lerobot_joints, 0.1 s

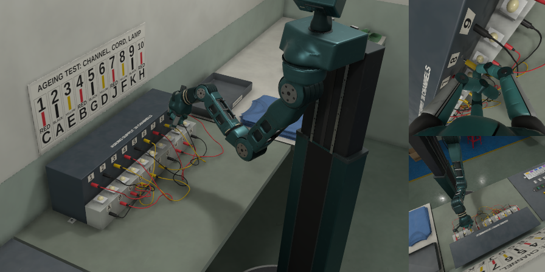R joints 86 25 98 18 -63 163, 167 -553 941, 14 -35 -93, -35 86 -38, 14, tips 0 30 106, 6 3 149, -8 4 149. Torso joints 676. Base. Camera 1165 908 2009, -53 -66 -53, -79 61 3
{"j1.pos": 86.0, "j2.pos": 24.7, "j3.pos": 98.3, "j4.pos": 18.1, "j5.pos": -63.4, "j6.pos": 162.9, "grip.pos": 9, "thumb_x.pos": 0.0, "thumb_y.pos": 29.9, "thumb_z.pos": 105.9, "index_x.pos": 6.0, "index_y.pos": 3.5, "index_z.pos": 149.2, "middle_x.pos": -7.7, "middle_y.pos": 4.4, "middle_z.pos": 148.9, "t1.pos": 676.3, "forward.pos": 0.0, "left.pos": 0.0, "turn_left.pos": 0.0}

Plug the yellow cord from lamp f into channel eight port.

{"j1.pos": 85.1, "j2.pos": 25.7, "j3.pos": 96.1, "j4.pos": 16.5, "j5.pos": -62.7, "j6.pos": 163.7, "grip.pos": 0, "thumb_x.pos": 0.0, "thumb_y.pos": 29.8, "thumb_z.pos": 106.0, "index_x.pos": -4.4, "index_y.pos": -2.2, "index_z.pos": 142.6, "middle_x.pos": 2.2, "middle_y.pos": -1.5, "middle_z.pos": 142.0, "t1.pos": 676.4, "forward.pos": 0.2, "left.pos": 0.0, "turn_left.pos": 0.0}
